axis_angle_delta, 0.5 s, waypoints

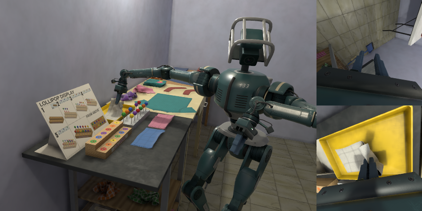R 300 -776 81, 31 1 -95, -84 -47 -28, 3. L 409 217 182, 57 0 -82, 82 1 57, 28. Base. Camera 1264 635 659, -66 -68 -33, -73 68 7

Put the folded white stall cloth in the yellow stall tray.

right position: -2.1 -1.1 -3.6; rotation: 0.42 -0.91 -0.01 3.7; gripper: 0.0
left position: 0.0 0.0 0.0; rotation: 0.74 0.33 0.59 0.1
base: 0.0 0.0 0.0
